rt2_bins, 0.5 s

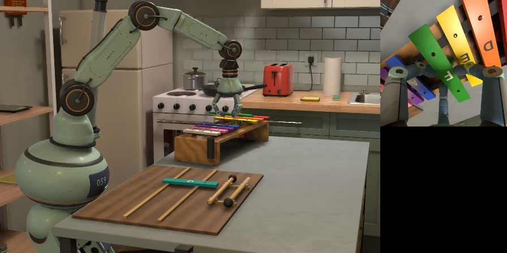R 460 291 128, 1 0 -100, 95 32 1, 35, tips 0 -24 132, 25 15 133, -21 12 132. Base. Camera 987 -1745 483, -31 93 -19, 95 32 -1

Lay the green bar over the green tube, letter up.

0 126 127 115 138 125 131 219 128 127 128 127 128 127 128 128 128 128 128 128
